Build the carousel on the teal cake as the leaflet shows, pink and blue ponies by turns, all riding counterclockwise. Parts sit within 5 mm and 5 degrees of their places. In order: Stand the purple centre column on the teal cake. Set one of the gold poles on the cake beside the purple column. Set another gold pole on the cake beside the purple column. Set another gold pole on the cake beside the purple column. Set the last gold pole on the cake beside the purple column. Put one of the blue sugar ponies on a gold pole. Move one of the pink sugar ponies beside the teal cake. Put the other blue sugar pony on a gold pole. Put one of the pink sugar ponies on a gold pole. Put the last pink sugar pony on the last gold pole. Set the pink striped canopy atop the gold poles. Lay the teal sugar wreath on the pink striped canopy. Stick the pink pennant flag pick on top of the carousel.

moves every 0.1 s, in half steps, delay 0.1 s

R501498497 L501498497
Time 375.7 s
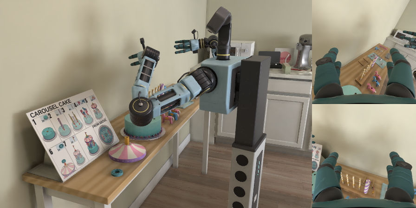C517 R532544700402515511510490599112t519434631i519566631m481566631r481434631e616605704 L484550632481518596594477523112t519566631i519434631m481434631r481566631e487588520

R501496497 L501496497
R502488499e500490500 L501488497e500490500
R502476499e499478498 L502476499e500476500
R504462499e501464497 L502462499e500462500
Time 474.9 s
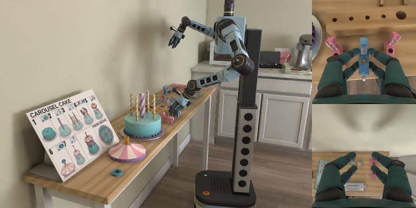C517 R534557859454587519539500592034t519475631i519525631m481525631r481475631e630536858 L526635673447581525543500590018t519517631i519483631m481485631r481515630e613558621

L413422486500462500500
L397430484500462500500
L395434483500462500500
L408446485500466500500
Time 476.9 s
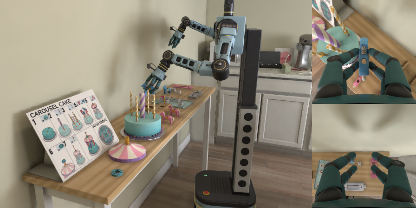C517 R533557859454587520539500592034t519475631i519525631m481525631r481475631e630537858 L487596654447581476459500591018t519517631i519483631m481485631r481515630e582564630

L462440452500454500500e433454495
L460444450500454500500e432454500
L459448448500456500500e434454506
L456456445500456500500e437454509
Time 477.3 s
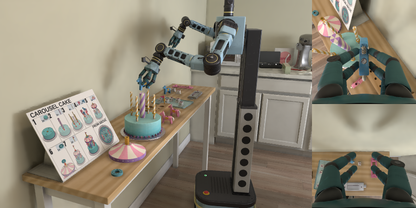C517 R533557859454587520539500592034t519475631i519525631m481525631r481475631e630537858 L481587646454581464438500578018t519517631i519483631m481485631r481515630e570556629

L453466442499456503500e439454514
L452480440499456503500e441456520
L452498440499456503500e443460526
L455514443500458500500e445464531
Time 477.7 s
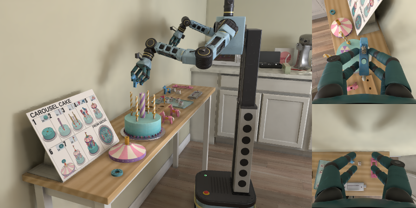C517 R533557859454587520539500592034t519475631i519525631m481525631r481475631e630537858 L472582635467581451417500556018t519517631i519483631m481485631r481515630e560548632

L465522453500464500500e453470531
L474522467501474502500e465478527
L487514481499486503500e481488517
L496506493499494503500e491494510
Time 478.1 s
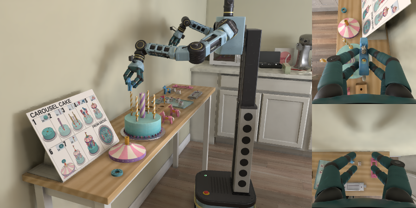C517 R533557859454587520539500592034t519475631i519525631m481525631r481475631e630537857 L466586628477581447409501541018t519517631i519483631m481485631r481515630e553544636

hold
hold
hold
L503512501496504501500
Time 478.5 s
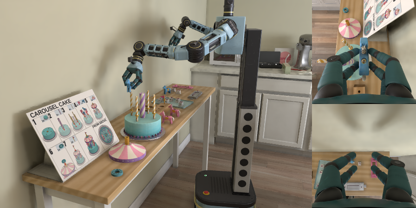C517 R534557859454587519539500592034t519475631i519525631m481525631r481475631e630537857 L466586628477581446408500539018t519517631i519483631m481485631r481515630e553543637

L504524501492506503500
L504534501e503502497
L504534501e499492496
L504530499e496492499
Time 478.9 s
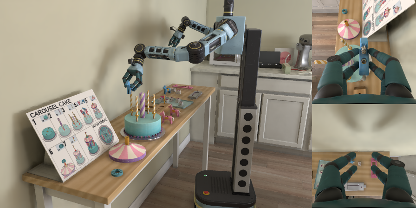C517 R533557859454587519539500592034t519475631i519525631m481525631r481475631e630537858 L466591628475578443409501542018t519517631i519483631m481485631r481515630e554544636

L502522499e496494501
L503518501e497498503
L502514499e497496503
Le497496503
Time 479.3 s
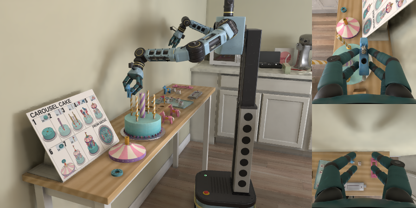C517 R533557859454587519539500592034t519475631i519525631m481525631r481475631e630537858 L466595628475578443409501542018t519517631i519483631m481485631r481515630e553543636

hold
hold
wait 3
L504498501
hold
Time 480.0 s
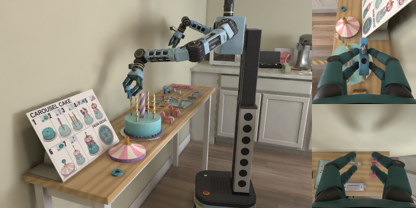C517 R533557859454587519539500592034t519475631i519525631m481525631r481475631e630537857 L466596628474579444409501542018t519517631i519483631m481485631r481515630e553542636

hold
hold
L502520499
L502542499497500499500
L503560501
